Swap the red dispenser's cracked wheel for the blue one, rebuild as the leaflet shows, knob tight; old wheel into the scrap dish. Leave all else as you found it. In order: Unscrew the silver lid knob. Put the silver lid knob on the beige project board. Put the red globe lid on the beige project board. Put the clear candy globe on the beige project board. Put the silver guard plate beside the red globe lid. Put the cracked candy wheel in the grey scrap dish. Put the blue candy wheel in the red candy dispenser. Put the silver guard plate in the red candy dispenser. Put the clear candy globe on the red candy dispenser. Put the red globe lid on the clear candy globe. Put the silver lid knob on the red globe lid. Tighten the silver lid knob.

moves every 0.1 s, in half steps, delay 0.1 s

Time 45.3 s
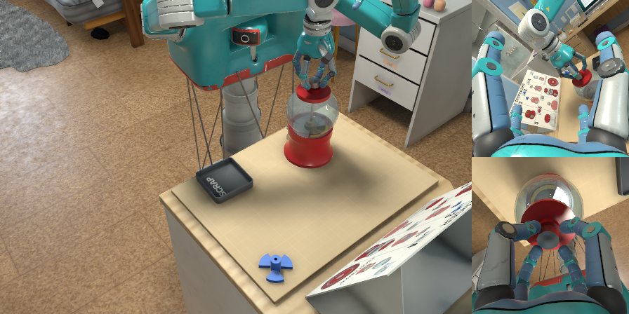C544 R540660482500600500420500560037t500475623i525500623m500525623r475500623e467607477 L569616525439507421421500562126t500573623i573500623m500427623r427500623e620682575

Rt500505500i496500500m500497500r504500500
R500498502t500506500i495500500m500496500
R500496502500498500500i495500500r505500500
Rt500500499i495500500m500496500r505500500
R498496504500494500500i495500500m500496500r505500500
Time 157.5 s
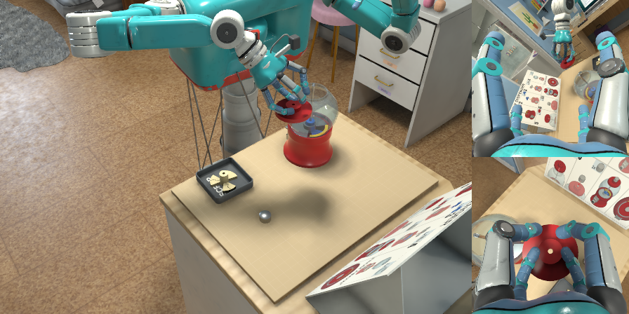C544 R529652455568571482433550445038t500477621i518500619m500528622r472500622e420617472 L569616525439507421421500562126t500573623i573500623m500427623r427500623e620682575

R546496591500490500500e546480497
R545504587500492500500e548484497
R534506568500494500500e540488498
R521504547500496498500
R509500523
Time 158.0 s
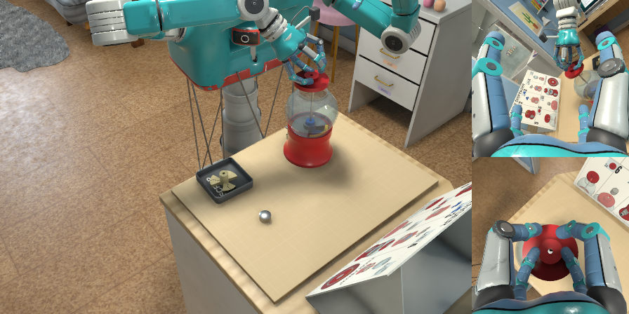C544 R541651478569571487438550439038t500477621i518500619m500528622r472500622e432612472 L569616525439507421421500562126t500573623i573500623m500427623r427500623e620682575

R502498508
hold
hold
hold
hold
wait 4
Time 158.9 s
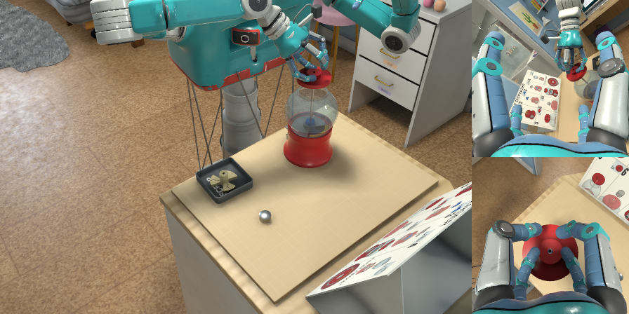C544 R543651481570570488439550439038t500477621i518500619m500528622r472500622e434612472 L569616525439507421421500562126t500573623i573500623m500427623r427500623e620682575

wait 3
R500504502
R500510502
R500514502
R500514502
R500514502
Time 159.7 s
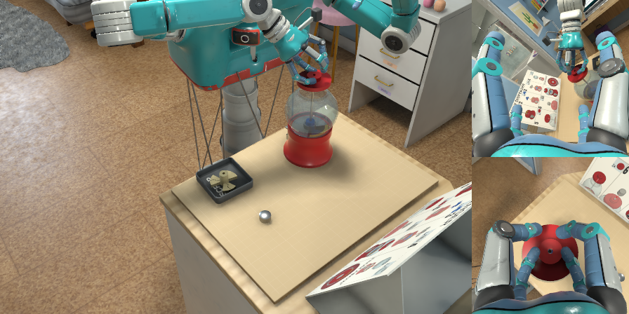C544 R543654481570570488439550439038t500477621i518500619m500528622r472500622e434613471 L569616525439507421421500562126t500573623i573500623m500427623r427500623e620682575

R500512502
hold
R498500502
hold
hold
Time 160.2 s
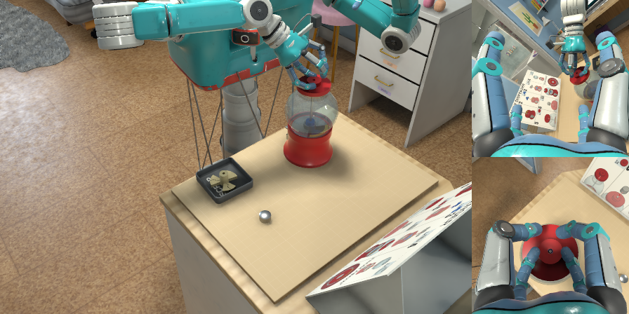C544 R543657481570570488439550439038t500477621i518500619m500528622r472500622e435614470 L569616525439507421421500562126t500573623i573500623m500427623r427500623e620682575

hold
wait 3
R500506502
R500514502
R500520502
R500516502
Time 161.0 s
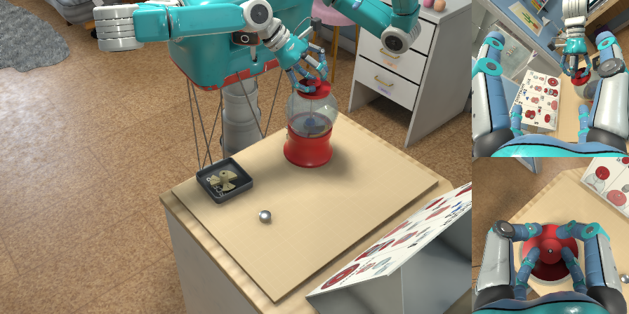C544 R543659481570570488439550439038t500477621i518500619m500528622r472500622e435615470 L569616525439507421421500562126t500573623i573500623m500427623r427500623e620682575

R498508502
R498502502
hold
hold
hold
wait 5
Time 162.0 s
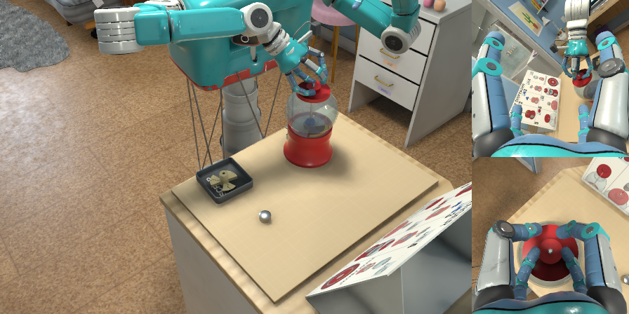C544 R543661481570570488439550439038t500477621i518500619m500528622r472500622e435616469 L569616525439507421421500562126t500573623i573500623m500427623r427500623e620682575

hold
hold
hold
hold
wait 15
R498498502500498502500t500499500i501500501
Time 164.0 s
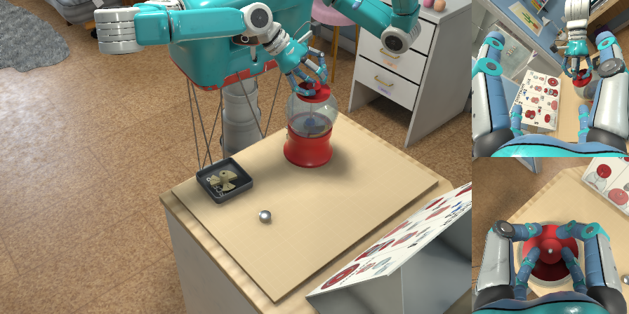C544 R543661481570570488439550439038t500477621i518500619m500528622r472500622e435616469 L569616525439507421421500562126t500573623i573500623m500427623r427500623e620682575

Rt500495501i506500502m500494498r505500498
R500496500t500489502i514500503m500503500r496500500
R500494500t500487502i518500503m500509501r491500501
R500492502500502500500m500509501r490500501
R498492502t500494501m500509501r490500502
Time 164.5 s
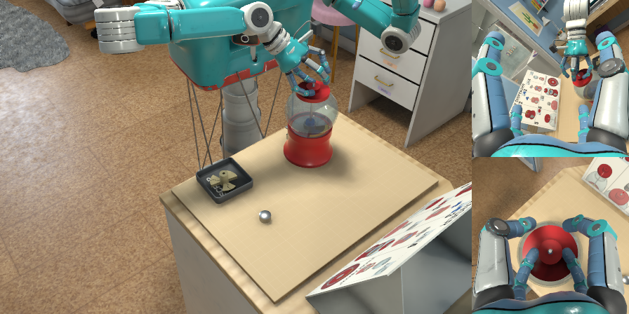C544 R543661481570571489439550438053t500466623i532500622m500532622r468500622e435616469 L569616525439507421421500562126t500573623i573500623m500427623r427500623e620682575

R498492502i504500501m500507501r492500501
R498488502m500506501r493500501
R500472502
R498452498498498500500m500499500r499500500e493478510
R491438487498492506500r503500500
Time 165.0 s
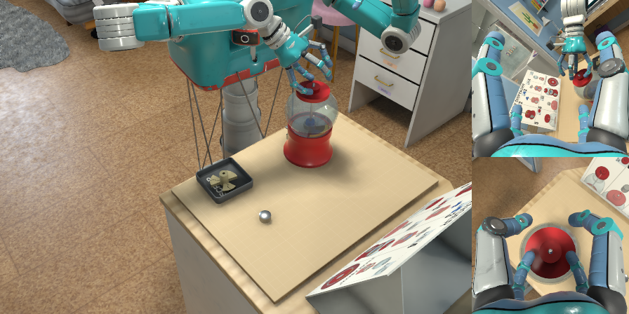C544 R543656481569571488439550439065t500462623i538500623m500541624r459500624e435614470 L569616525439507421421500562126t500573623i573500623m500427623r427500623e620682575

R480438471495484514500
R466460442493476520500m500498500
R453484419493474522500
R446496408493474522500
R446502408491472523500
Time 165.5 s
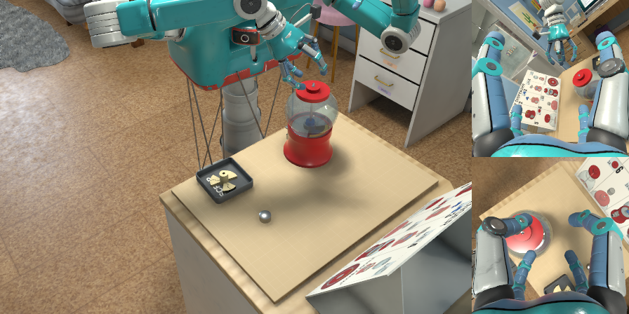C544 R534647466559580497445538426063t500462623i538500623m500538624r462500624e431613471 L569616525439507421421500562126t500573623i573500623m500427623r427500623e620682575

R449512415491472523500
R455526421491472523500
R458542427491472523500
R464554438491472523500
R469570448491472523500e523520489
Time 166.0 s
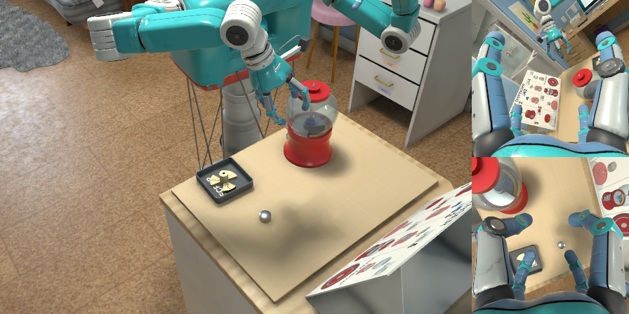C544 R521655444541591504461521410062t500462623i538500623m500538624r462500624e432619469 L569616525439507421421500561126t500573623i573500623m500427623r427500623e620682575

R475582454491472523500
R478590461491474523500
R480596463491474523500
R480596465491474523500
R480594467493474522500
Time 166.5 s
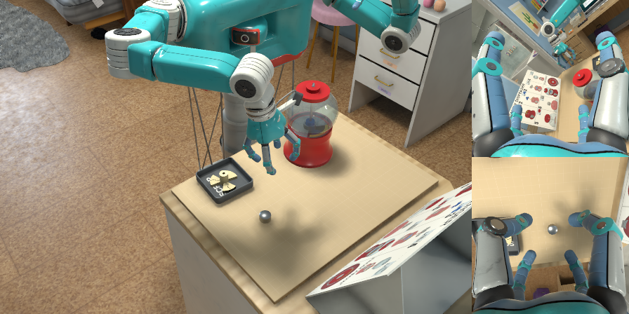C544 R514680433519598504483508402062t500462623i538500623m500538624r462500624e439627465 L569616525439507421421500561126t500573623i573500623m500427623r427500623e620682575

R482590469493474520500
R484584471493476520500
R487564477493482516500
R491542485495488510500
R494520494496494506500
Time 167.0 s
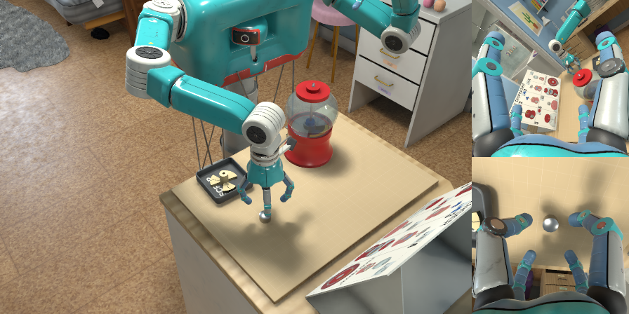C544 R509702425501600501504501400062t500462623i538500623m500538624r462500624e447638463 L569616525439507421421500561126t500573623i573500623m500427623r427500623e620682575

hold
hold
hold
R500518502t500504500i496500500m500495500r505500500
R502538502t500512500i488500500m500487500r513500500
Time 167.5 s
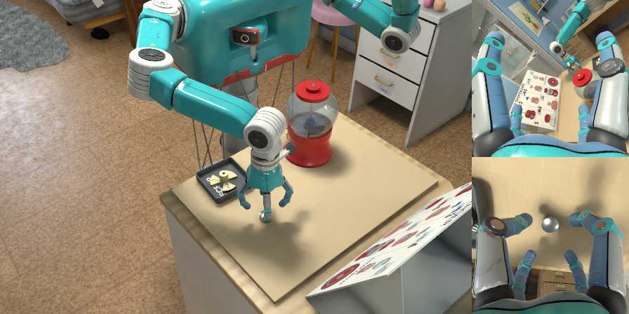C544 R509704424500600500505500400062t500462623i538500623m500538624r462500624e448639463 L569616525439507421421500562126t500573623i573500623m500427623r427500623e620682575

R502544502t500512500i488500500
R502536502t500504499i495500499m500494498r506500498
R500520502t500510497i485500495m500485495r515500495
Rt500503499i496500499m500496499r504500499
Rt500510497i487500496m500487496r513500496
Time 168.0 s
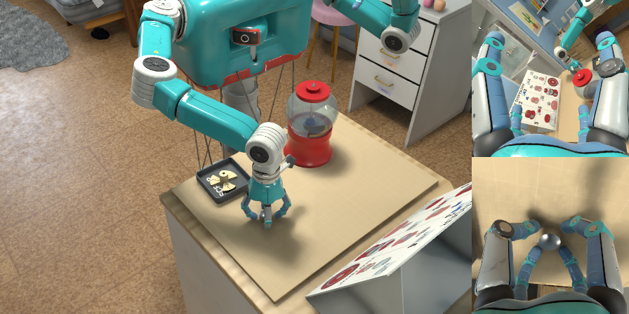C544 R509714424500600500505500400033t500476622i523500621m500522621r477500621e449644463 L569616525439507421421500562126t500573623i573500623m500427623r427500623e620682575

Rt500514494i482500491m500481491r519500491
Ri482500491r519500491
Rt500512495i483500492m500483492r518500491
R500492502t500508497i488500495m500488495r513500494
R500474502t500509496m500488494r514500493e498482502
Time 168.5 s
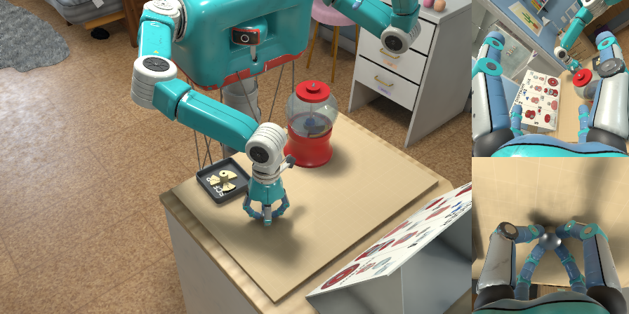C544 R509714424500600500505500400023t500481621i518500620m500517620r482500620e449644463 L569616525439507421421500562126t500573623i573500623m500427623r427500623e620682575

R502452506i487500493m500487493e496470502
R507432518500494500500t500510495i486500493m500486493r515500493e494464504
R516420533500486500500i485500493r515500492e498460504
R525418552500480500500t500511495r516500492e500456506
R534418566500476500500t500512494i484500492m500484491r518500491
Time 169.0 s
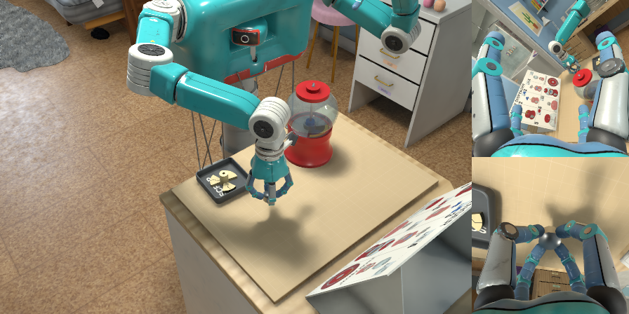C544 R512699429500600500512500401023t500481621i518500620m500517620r482500621e448636463 L569616525439507421421500562126t500573623i573500623m500427623r427500623e620682575

R536418570502474500500t500514493i481500490m500481490r520500489
R536418570502472500500t500514492i480500488m500480488r521500488
R536420572500472500500
R538420572500472500500i480500489m500481489
R538420572500472500500
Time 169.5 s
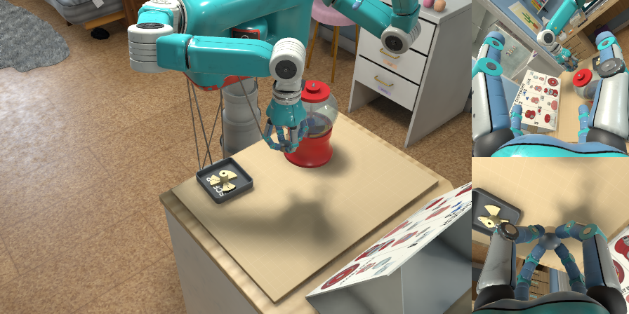C544 R522677448500600500537500407022t500481621i518500620m500517620r482500620e451625466 L569616525439507421421500562126t500573623i573500623m500427623r427500623e620682575

R536422572500472500500
R537426574500472500500
R541436581500472502500
R545452585500472502500e547470525
R545468583500474500500e545474525
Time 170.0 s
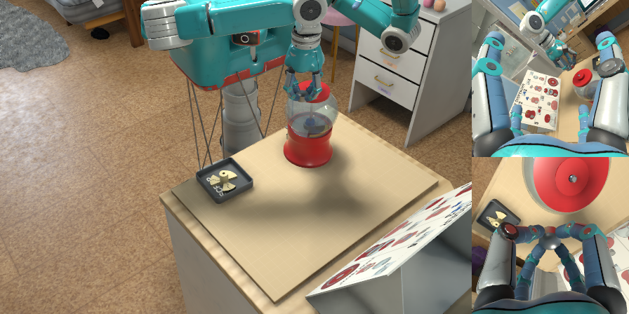C544 R533658469500600500561500421022t500481621i518500620m500517620r482500620e460615471 L569616525439507421421500562126t500573623i573500623m500427623r427500623e620682575

R534482568500480500500
R523492548502488500500
R511496523502494500500
hold
hold
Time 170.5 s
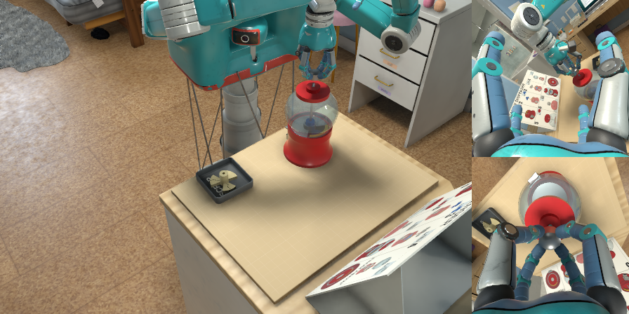C544 R540655482499600500571501430022t500481621i518500620m500517620r482500620e469611476 L569616525439507421421500562126t500573623i573500623m500427623r427500623e620682575

R498498502
R500500502
R502504502
R502512502
R500516502
R500516502
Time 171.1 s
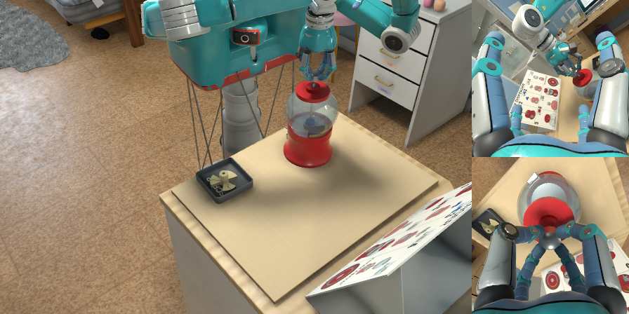C544 R541657482499600500571501430022t500481621i518500620m500517620r482500620e469612475 L569616525439507421421500562126t500573623i573500623m500427623r427500623e620682575

R498516502
R498514502
R500508502
hold
hold
